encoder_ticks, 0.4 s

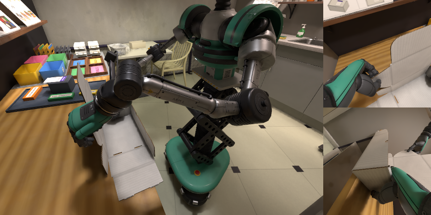R joints 52 26 -64 84 61 -34 -56, 578 29 844, 59 10 -80, 0 99 12, 12, tips 16 31 125, 21 57 124, 4 59 124, -12 60 122, -28 62 109. L joints 48 42 -17 82 61 -74 19, 620 301 1002, 0 -40 -92, -100 -3 1, 0, tips 16 -42 119, 20 -55 123, 4 -55 122, -13 -56 122, -27 -59 109. Torso joints 279. Base. Camera 543 658 1291, -27 -78 -57, -94 33 0
2641,2349,1316,3004,2744,1662,1413,12,16,31,125,21,57,124,4,59,124,-12,60,122,-28,62,109,2597,2525,1849,2976,2740,1202,2263,0,16,-42,119,20,-55,123,4,-55,122,-13,-56,122,-27,-59,109,279,0,0,2048

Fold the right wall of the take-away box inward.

2653,2356,1307,2983,2849,1668,1286,0,16,46,120,21,54,122,4,57,123,-12,56,121,-27,58,109,2599,2524,1848,2974,2739,1201,2262,0,16,-42,121,20,-49,122,4,-54,124,-13,-52,122,-27,-54,109,278,0,0,2048
